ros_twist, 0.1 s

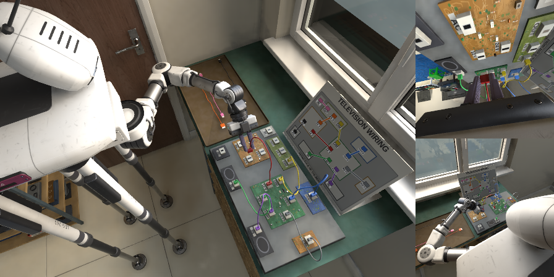R 630 -128 120, -1 -68 -74, 100 -1 0, 20. Base. Camera 377 -591 1006, 11 54 -83, 93 -36 -11

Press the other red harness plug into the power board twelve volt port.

twist: {linear: {x: 0.000, y: 0.000, z: -0.085}, angular: {x: 0.00, y: 0.00, z: 0.00}}
gripper: {position: 0.000}
cmd_vel: {linear: {x: 0.000, y: 0.000}, angular: {z: 0.00}}
